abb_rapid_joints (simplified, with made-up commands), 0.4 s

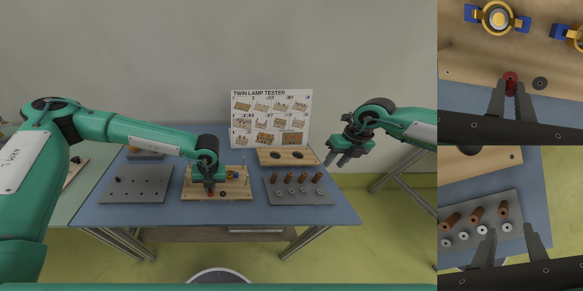R joints 124 74 -124 114 -82 86 -139, 491 -424 141, -1 0 -100, -6 -100 0, 38. L joints 97 24 -105 119 -90 76 -85, 439 33 55, 0 0 -100, 1 -100 0, 14. Torso joints 555. Base. Head 0 42. Camera 138 -1 553, 74 0 -67, 0 -100 0
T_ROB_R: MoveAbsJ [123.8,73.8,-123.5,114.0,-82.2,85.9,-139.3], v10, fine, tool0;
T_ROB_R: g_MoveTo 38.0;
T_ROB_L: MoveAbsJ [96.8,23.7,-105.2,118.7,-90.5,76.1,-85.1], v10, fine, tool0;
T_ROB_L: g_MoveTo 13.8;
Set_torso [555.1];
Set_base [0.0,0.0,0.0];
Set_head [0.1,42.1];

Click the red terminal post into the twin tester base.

T_ROB_L: MoveAbsJ [96.3,23.7,-105.6,118.6,-91.2,75.8,-85.0], v20, fine, tool0;
T_ROB_L: g_MoveTo 0.0;
Set_head [-0.1,42.1];
